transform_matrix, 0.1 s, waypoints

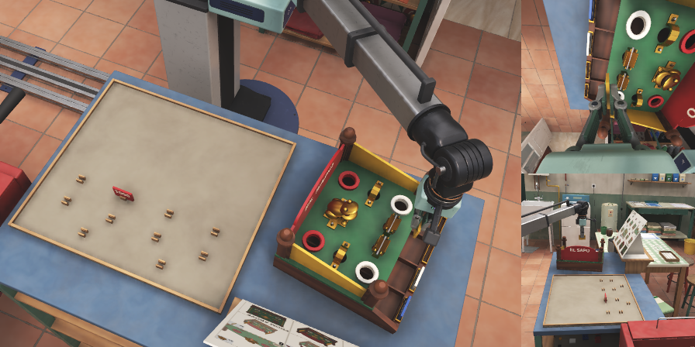R 636 -650 192, 0 0 -100, -100 -8 0, 4. Base. Camera 468 -1203 1147, -16 48 -86, 93 37 4
matrix: 0.076 -0.997 -0.004 0.636 -0.997 -0.076 -0.003 -0.650 0.002 0.004 -1.000 0.192; gripper: 0.004
base: 0.000 0.000 0.000

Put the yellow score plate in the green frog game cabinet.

matrix: -0.107 -0.994 -0.005 0.695 -0.994 0.107 -0.002 -0.633 0.002 0.004 -1.000 0.111; gripper: 0.000
